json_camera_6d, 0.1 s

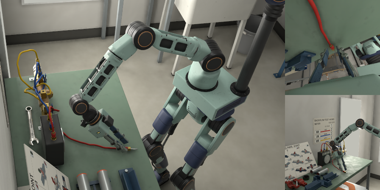R -82 206 1777, 57 60 55, 8 -71 70, 34. Camera 2307, 13 -69 -71
{"arm": {"position": [-0.082, 0.206, 1.777], "rotation": [-0.816, 0.354, 0.457, 0.081, -0.714, 0.696], "gripper": 0.034}}

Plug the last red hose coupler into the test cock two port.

{"arm": {"position": [-0.083, 0.217, 1.789], "rotation": [-0.818, 0.350, 0.457, 0.087, -0.710, 0.699], "gripper": 0.034}}
